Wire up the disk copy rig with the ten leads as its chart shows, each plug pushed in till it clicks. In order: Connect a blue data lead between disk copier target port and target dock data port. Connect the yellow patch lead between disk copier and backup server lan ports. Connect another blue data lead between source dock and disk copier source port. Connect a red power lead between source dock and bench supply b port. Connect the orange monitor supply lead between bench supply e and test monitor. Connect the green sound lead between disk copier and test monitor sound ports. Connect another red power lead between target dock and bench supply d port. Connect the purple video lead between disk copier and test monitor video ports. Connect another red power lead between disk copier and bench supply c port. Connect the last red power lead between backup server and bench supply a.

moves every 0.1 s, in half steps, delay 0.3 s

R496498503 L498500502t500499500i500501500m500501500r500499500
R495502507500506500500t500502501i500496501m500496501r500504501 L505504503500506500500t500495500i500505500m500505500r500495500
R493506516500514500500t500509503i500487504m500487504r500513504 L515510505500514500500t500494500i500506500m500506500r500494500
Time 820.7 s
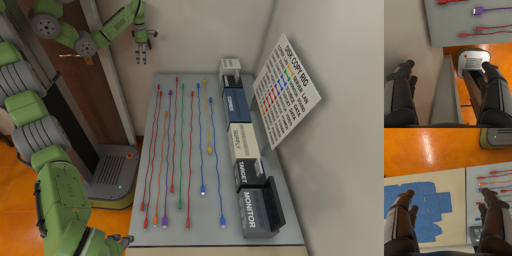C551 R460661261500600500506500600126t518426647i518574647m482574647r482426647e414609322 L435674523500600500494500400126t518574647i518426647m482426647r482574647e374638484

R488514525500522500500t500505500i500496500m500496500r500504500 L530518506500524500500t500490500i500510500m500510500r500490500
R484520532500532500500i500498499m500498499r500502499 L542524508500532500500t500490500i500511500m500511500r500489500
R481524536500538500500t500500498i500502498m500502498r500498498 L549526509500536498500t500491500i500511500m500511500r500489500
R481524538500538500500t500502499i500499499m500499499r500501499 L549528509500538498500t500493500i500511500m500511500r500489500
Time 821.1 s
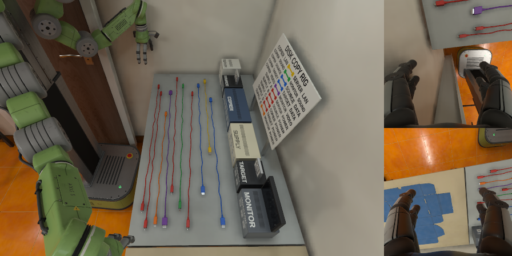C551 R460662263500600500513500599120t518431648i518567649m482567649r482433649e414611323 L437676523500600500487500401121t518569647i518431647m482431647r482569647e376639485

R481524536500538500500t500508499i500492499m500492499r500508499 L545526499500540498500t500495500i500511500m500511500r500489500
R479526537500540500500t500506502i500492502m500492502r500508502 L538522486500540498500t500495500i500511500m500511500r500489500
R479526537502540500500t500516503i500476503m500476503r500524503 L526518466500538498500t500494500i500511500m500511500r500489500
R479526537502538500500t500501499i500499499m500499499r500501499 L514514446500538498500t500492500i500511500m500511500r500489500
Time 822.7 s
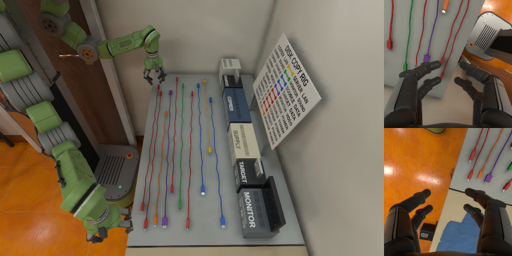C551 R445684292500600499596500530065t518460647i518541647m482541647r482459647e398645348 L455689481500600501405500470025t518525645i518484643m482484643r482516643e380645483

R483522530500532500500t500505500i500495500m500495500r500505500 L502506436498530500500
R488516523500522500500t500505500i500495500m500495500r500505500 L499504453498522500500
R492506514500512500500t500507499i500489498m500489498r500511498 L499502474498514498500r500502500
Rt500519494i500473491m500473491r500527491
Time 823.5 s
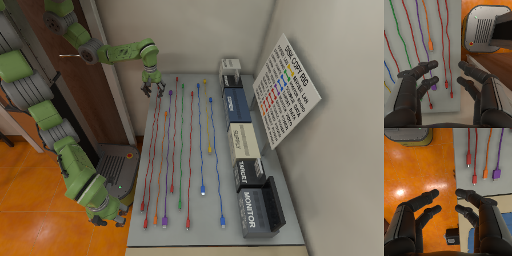C551 R440692301500600500600500494016t518482643i518514642m482514642r482486642e392651357 L455692460500600500400500506038t518527647i518473647m482473647r482527647e383646481

hold
hold
R497496505 L496498503
hold
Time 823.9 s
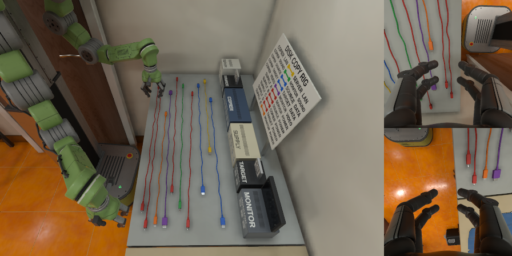C551 R441692301500600500600500494038t518473646i518527647m482527647r482473647e392651357 L455692460500600500400500506038t518527647i518473647m482473647r482527647e383646481

hold
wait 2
B505500501
B514501503
B524502504
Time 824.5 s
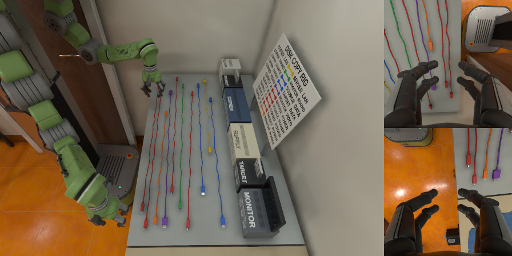C551 R440691302500600500600500494038t518473646i518527647m482527647r482473647e392652357 L455691460500600500400500506038t518527647i518473647m482473647r482527647e383646481

B532502506
L509504504 B540503508
B547503509
B552504509
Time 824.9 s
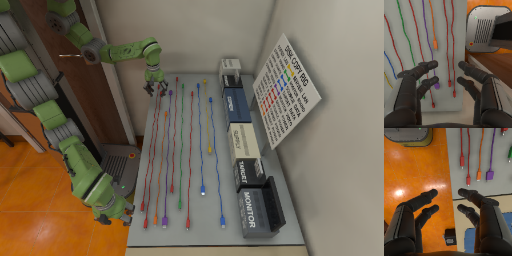C551 R447691302501600500600499494038t518473646i518527647m482527647r482473647e397651357 L461691461501600500400501505038t518527647i518473647m482473647r482527647e387646481

B554504510
B556504511
B557504511
B556504511
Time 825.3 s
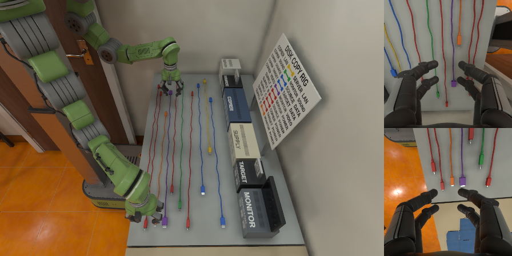C551 R476692306500600500600500498038t518473646i518527647m482527647r482473647e424651359 L484691465500600500400500502038t518527647i518473647m482473647r482527647e411646483

B553504510
B549503509
B543503508
L494498501500500500500 B536502507
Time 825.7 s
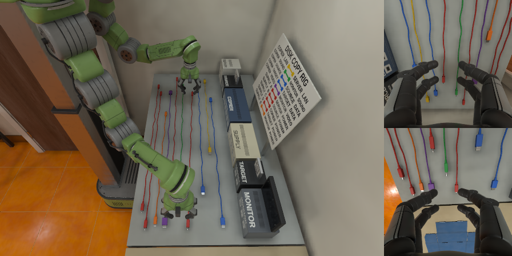C551 R500692309500600500600500500038t518473646i518527647m482527647r482473647e444651361 L504691469500600500400500499038t518527647i518473647m482473647r482527647e427646484

B527502506
B518501504
B509501502
hold
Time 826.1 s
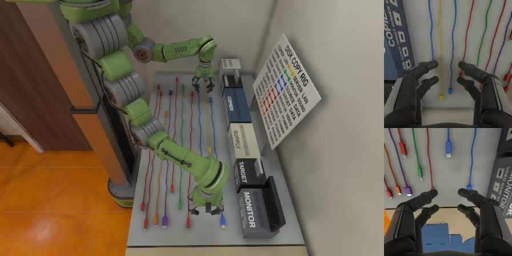C551 R522692313500600500600500503038t518473646i518527647m482527647r482473647e467652364 L522692472500600500400500497038t518527647i518473647m482473647r482527647e447646487

R494496501
hold
hold
hold
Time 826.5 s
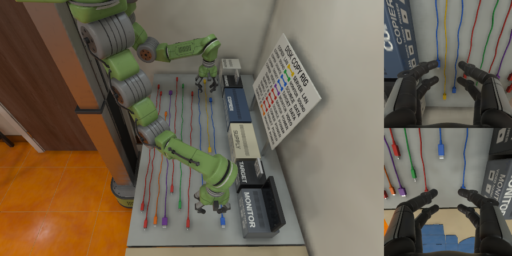C551 R524691314500600500600500503038t518473646i518527647m482527647r482473647e470652365 L524691473500600500400500496038t518527647i518473647m482473647r482527647e449646487

E503500
R498498502 E515502
E529504
E533505
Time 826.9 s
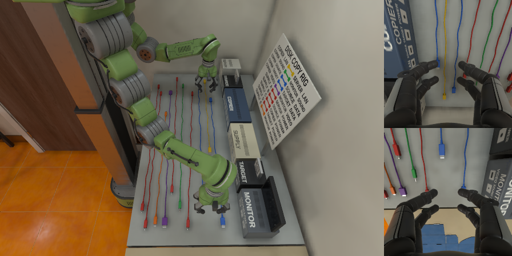C551 R524692314500600500600500503038t518473646i518527647m482527647r482473647e470651365 L524692473500600500400500496038t518527647i518473647m482473647r482527647e450646487

hold
hold
hold
hold
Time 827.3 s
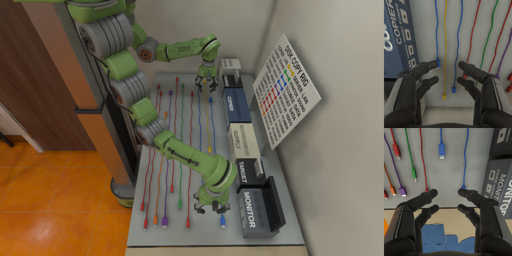C551 R524691314500600500600500503038t518473646i518527647m482527647r482473647e470652365 L524691473500600500400500496038t518527647i518473647m482473647r482527647e449646487

hold
hold
hold
R514514502 L508514502
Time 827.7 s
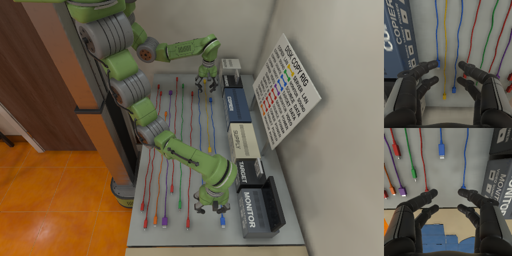C551 R524691314500600500600500503038t518473646i518527647m482527647r482473647e470652365 L524692473500600500400500496038t518527647i518473647m482473647r482527647e449646487

R532532503502498500500 L520534505498502500500r500499500
R550550502504496500500 L534552505496504500500
R558558502502494500500 L540558507
R552550504502496498500 L534550505498502498500
R534534503502498498500 L522536505498502498500
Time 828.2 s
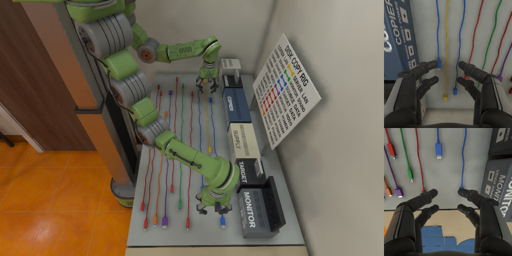C551 R527695314500600500600500504038t518473646i518527647m482527647r482472647e472651364 L526695473500600500400500497038t518527647i518473647m482473647r482527647e451647487

R516516503 L508518504
hold
hold
L498498502
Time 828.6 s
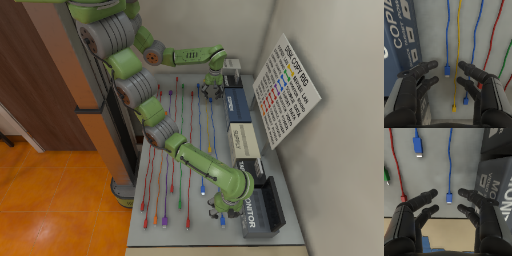C551 R538705314499600503600501507039t518473646i518528647m482527647r482472647e478647361 L533705474499600498400499499038t518527647i518473647m482473647r482527647e457649486

R498500502t500502500i500497500m500497500r500503500 L500502502t500497500i500503500m500503500r500497500
R500512502498502500500t500505500i500495500m500495500r500505500 L500514502t500495500i500505500m500505500r500495500
R498526504498504500500 L500526504498498500500t500495500i500505500m500505500r500495500
R498530504500504498500t500502500i500498500m500498500r500502500 L500530504t500496499i500505499m500505499r500495499
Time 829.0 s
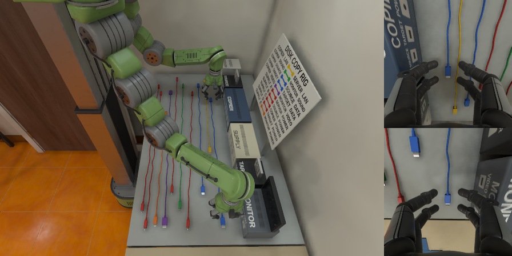C551 R538706314500600503600500507039t518473646i518527647m482527647r482472647e478647361 L533706474500600498400500499038t518527647i518473647m482473647r482527647e457649486

R498528504500504498500t500507498i500489497m500489497r500511497 L500528504500498500500t500489496i500516495m500516495r500484495
R498524502t500502500i500498500m500498500r500502500 L498524504500498500500t500497499i500504499m500504499r500496499
R498520502t500506499i500491498m500491498r500509498 L498522502t500493498i500510497m500510497r500490497
R498516502t500498501i500503501m500503501r500497501 L498518502t500505503i500493503m500493503r500508503
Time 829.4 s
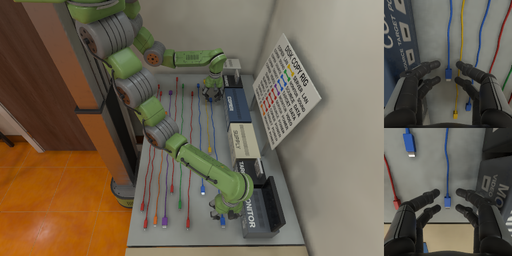C551 R538711314500600503600500504030t518477646i518523647m482523647r482477647e478647362 L534711474500600497400500498027t518521646i518479646m482479646r482521646e457651486

R498514502 L498514502t500504502
R498508502 L498508502
L496508502t500502500r500507502
hold
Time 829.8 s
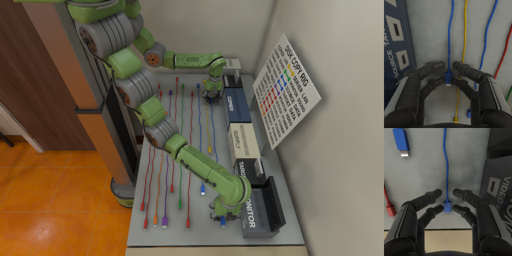C551 R538716315500600503600500504020t518481646i518517645m482517645r482483645e478647362 L534716475500600497400500497017t518517646i518485645m482485645r482514644e457651486

Li500499500m500499500r500501500
hold
R498500500 L498500502r500499500
L498502502
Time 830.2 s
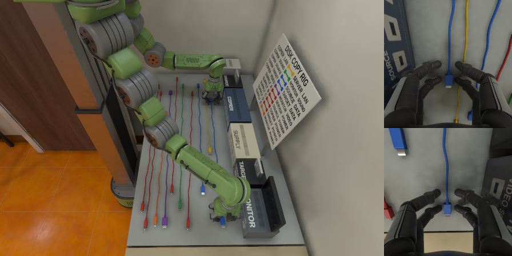C551 R538717315500600502600500504025t518479646i518521646m482521646r482479646e478647362 L534717475500600497400500497025t518521646i518479647m482479647r482522647e457652486

R498502502 L498504502
R498504502 L498506502
R498506502r500499501 L498508502
R498498502 L498500502
Rm500501501
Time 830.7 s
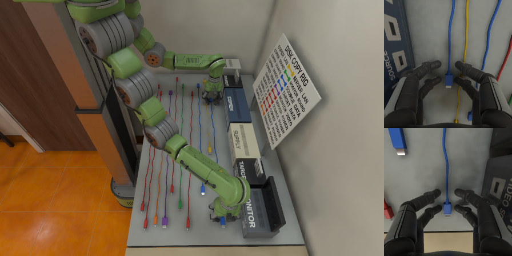C551 R538717314501600502600499504025t518479646i518521646m482521646r482479646e478647361 L534717475500600497400500497026t518521646i518479647m482479647r482521647e457652486

hold
hold
hold
hold
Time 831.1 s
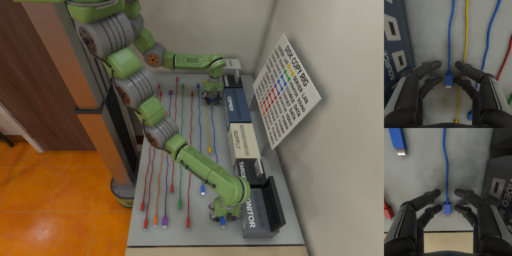C551 R538717314500600502600500504025t518479646i518521646m482521647r482479647e478647362 L534717475500600497400500497026t518521646i518479647m482479647r482521647e457652486

Rt500504500i500496500m500495500r500505500 Lt500496500i500506500m500505500r500495500
R498500502500502500500
Rt500504500m500494500r500505500 Lt500496500r500495500
Rt500504500i500496500m500494500r500505500 L498502500t500496500i500506500m500505500r500495500
Rt500504500i500496500m500494500r500505500 Lt500496500i500506500m500505500r500495500
Rt500504501m500494500r500505500 Lt500496500i500506500m500505500r500495500
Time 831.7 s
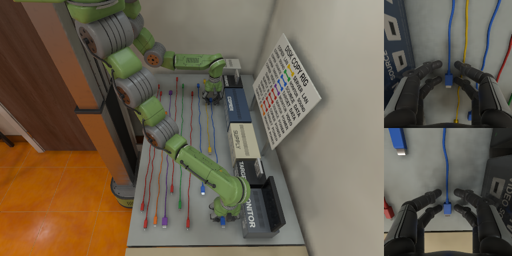C551 R538717314500600502600500503019t518483646i518518646m482518647r482482647e478647362 L534717475500600497400500497018t518517646i518483647m482482647r482518647e457652486

R498502502t500504500i500496500m500499499r500501499 L498502502t500496501i500506500m500501500r500497500
R498502502t500505500i500496500m500499499r500501499 L498502502t500496500i500506499r500499499
R498496502t500506499i500496500 L498496502t500495500i500506499
R498486504t500505500i500496501 L498488500t500494500i500504500
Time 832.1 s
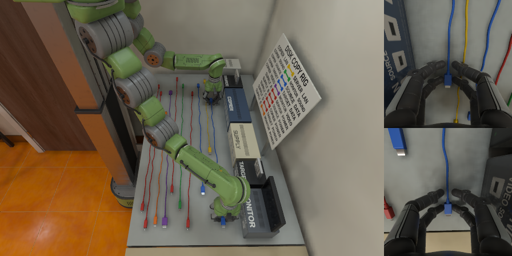C551 R538717314500600502600499503011t518487647i518514646m482515648r482484647e478647362 L534717475500600497400500497007t518513646i518489647m482485647r482516647e457652486

R498476506t500505500i500496500m500499500 L500476498t500495500i500505500
R498468510t500504500i500495500 L498470494t500494500i500506500
R496466514t500505500i500494500 L498468490t500493499
R497468516t500505500 L498470486t500492496i500512494m500511496r500490497
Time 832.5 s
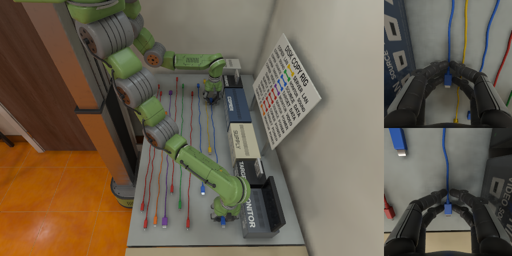C551 R538716315500600502600500503001t518493646i518510646m482515647r482484647e478648362 L534716475500600497400500497000t518508647i518494647m482485647r482516647e457652486

R499472516t500502499i500497498m500497499r500502499 L500472488t500478487i500531480m500531484r500470485
R498478514t500504497i500493496m500493497r500506498 L498478488t500468477i500546462m500545469r500456471
R498488510m500493498 L498488494t500465473i500548456m500548463r500453464
Rt500505498i500492497m500493498r500507499 Lt500465474m500547464r500453465
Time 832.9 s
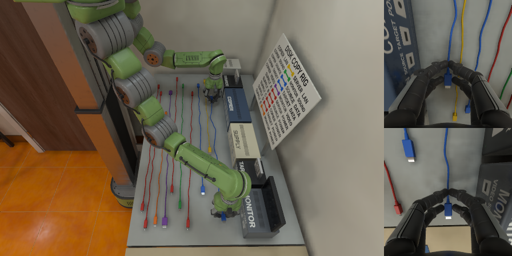C551 R538709317501600502600499503000t518496648i518508648m482516647r482484647e477649364 L534709472500600497400500497000t518505647i518495648m482486647r482515646e457650486

hold
Rr500506498
Rt500504498i500493497
hold
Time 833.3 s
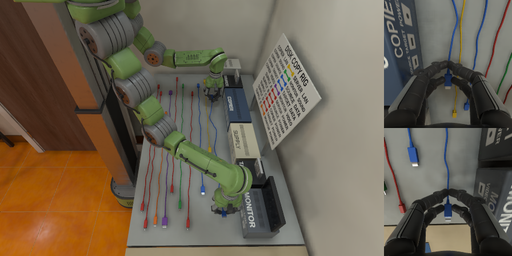C551 R538707319500600502600500503000t518496647i518508647m482514647r482485647e476649364 L534707471500600497400500497000t518503646i518495648m482488646r482514646e458650486

Rr500506498
Ri500494497
hold
Rt500503498
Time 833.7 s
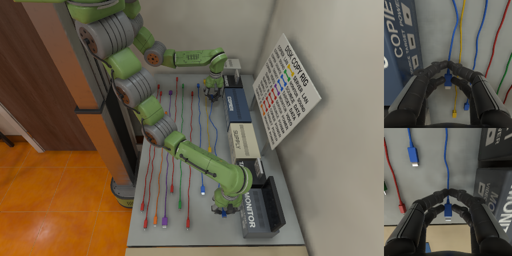C551 R538707319500600502600500503000t518496647i518508647m482514647r482485647e476649364 L534707471500600497400500497000t518503646i518495648m482488646r482514646e458650486

hold
R498496504500498500500 L498498500500502498500
R496494510500490500500 L496496498500508498500
R493492516502480500500i500495498 L494494496498518500500
R491488524504472500500 L492490494498528500500
R489486530504466500500 L490488490498534500500
R489486532504462502500t500503498 L488486488498536500500
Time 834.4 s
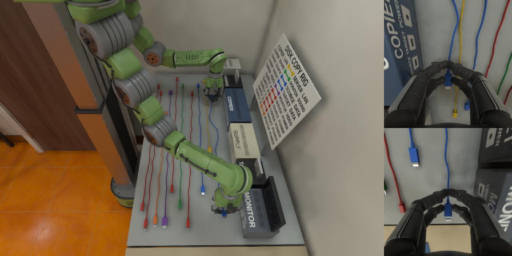C551 R538707319500600502600500506000t518495646i518507647m482514647r482485647e476649365 L534707470501600497400500500000t518503646i518495648m482488646r482514646e457650486

R489488532504462502500 L488486488498538502500
R491488532504462502500 L490488490498538502500
R493490534504462502500 L494490490498538502500
R495492532504462504500t500503499i500496498 L494494490498538502500
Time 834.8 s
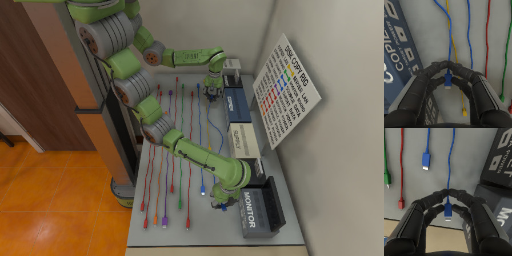C551 R536705325499600505596500529000t518495646i518507647m482514647r482485647e475651367 L532705468500600496403501522000t518503646i518495648m482488646r482514646e457649485

R495494532504462504500 L496496488498538502500
R495498532502462504500 L498498488498538502500
R497500534502462504500 L500498488498536500500
R499498534502462504500 L498500490498536500500
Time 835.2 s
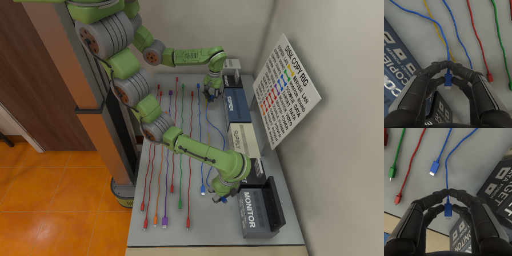C551 R535703331496600507584500554000t518495646i518507647m482514647r482485647e474652369 L531703465497600495413500549000t518503646i518495648m482488646r482514646e457648485

R497498532502462504500t500502498 L498500490500538502500
R495500532502462502500 L498500488500538502500
R497500534502462502500 L498500488498538502500
R497498532502462504500 L498500488498538502500
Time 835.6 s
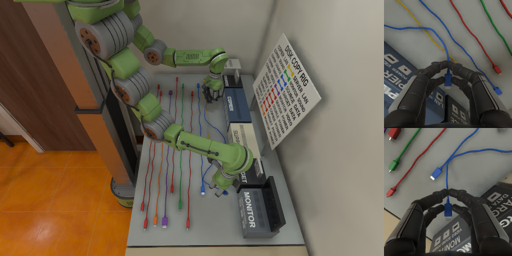C551 R534703338491599506566501575000t518495646i518508646m482514647r482485647e474652372 L531703463495600495429500570000t518503646i518495648m482488646r482514646e459647484

R497498534502462504500t500503499 L498498488498536500500
R497500534502462504500 L498500488498536500500
R497500534502462504500 L498500488500538502500
R495500532504462504500 L500500488500538502500
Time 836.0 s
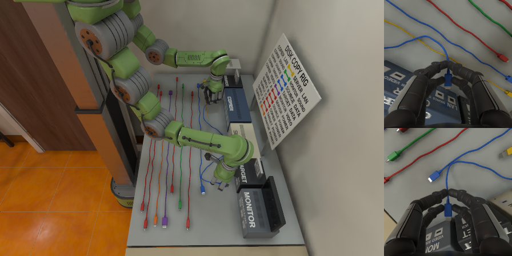C551 R534703344487599504542502591000t518494645i518507646m482514647r482485647e473653375 L531703460492600497451499587000t518503646i518495648m482488646r482514646e461645483

R499502532504462504500 L502502490498536502500
R507508530502466502500 L508508490498534502500
R515516527502472502500 L518516493500528500500
R523522517500484502500 L524522497500516500500
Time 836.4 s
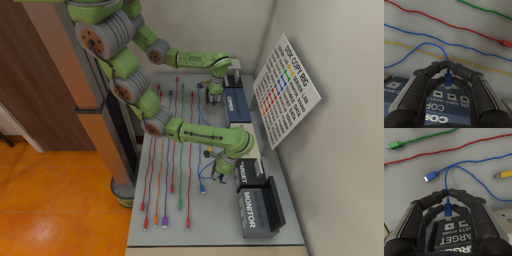C551 R533703352483599502512500599000t518494646i518507646m482514647r482485647e473653379 L531703457490600499480499598000t518503646i518495648m482488646r482514646e464644481

R526520507500494500500 L524522501
R514512502t500502499 L514512502
hold
L496498500
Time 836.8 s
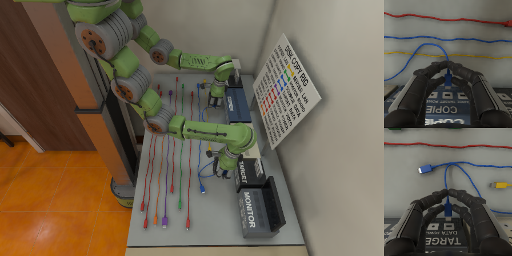C551 R537707356481598499495500600000t518494646i518507646m482514647r482485647e477652379 L535707455489599500497500600000t518503646i518495648m482488646r482514646e469643479

hold
hold
hold
L500500502
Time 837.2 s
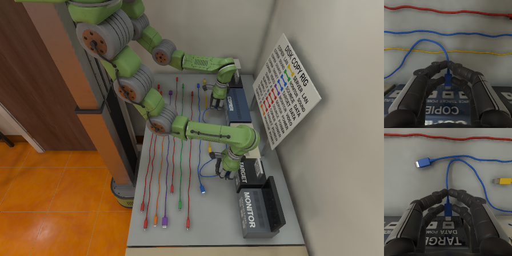C551 R539708356481598499495500600000t518494646i518507646m482514647r482485647e477652379 L536708455489599500496500600000t518503646i518495648m482488646r482514646e469644479

hold
hold
hold
hold
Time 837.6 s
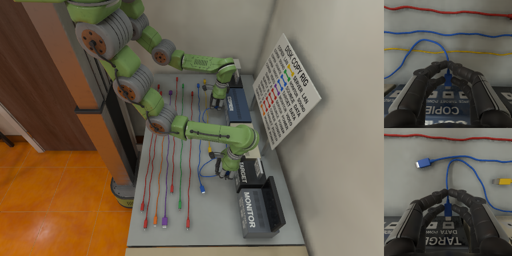C551 R539708356481598499495500600000t518494646i518507646m482514647r482485647e477652379 L536708455489599500496500600000t518503646i518495648m482488646r482514646e469644479

hold
hold
hold
R500498502 L500498502
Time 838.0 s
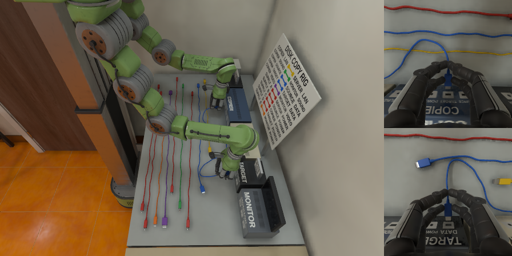C551 R539708356481598499495500600000t518494646i518507646m482514647r482485647e477652379 L536708455489599500496500600000t518503646i518495648m482488646r482514646e469644479

R502498502500500502500 L504498502
R506498502 L506500504500502500500
R508498502500502502500 L506500504498502502500
R506498502500502504500 L506500502
R506498502 L508498502500502502500
R506498502 L508498504
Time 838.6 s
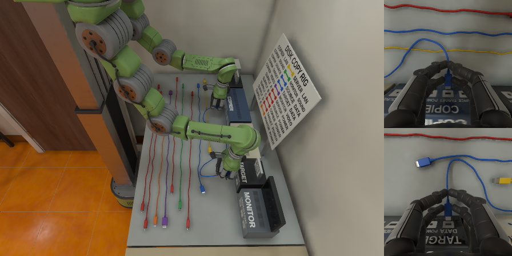C551 R540708356481598499495500600000t518494646i518507646m482514647r482485647e478652379 L537708456489599500497500600000t518503646i518495648m482488646r482514646e470643479

R506498502 L508498504
R508496502 L506500502
R508498502 L508498500
R508498502 L508498502
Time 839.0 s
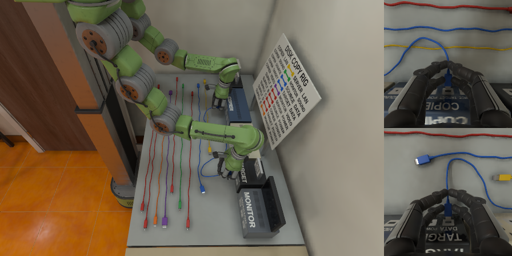C551 R542708356479598500496499600000t518494646i518507646m482514647r482485647e481650379 L539708456487599500498500600000t518503646i518495648m482488646r482514646e473642479

R508498500 L510498502
R510496500 L512498502
R510498502 L512498502
R512498502 L514500502
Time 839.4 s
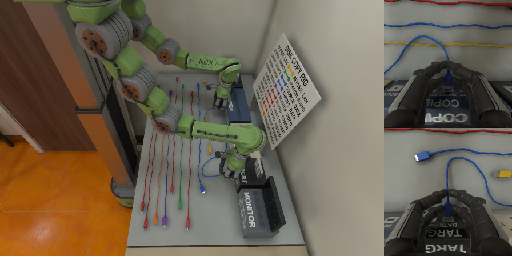C551 R543708356479598500496499600000t518494646i518507646m482514647r482485647e483649378 L541708456487599500498500600000t518503646i518495648m482488646r482514646e475642478

R512500502 L516500503
R510498500 L516498503
hold
Lt500469477i500546460m500544468r500456469
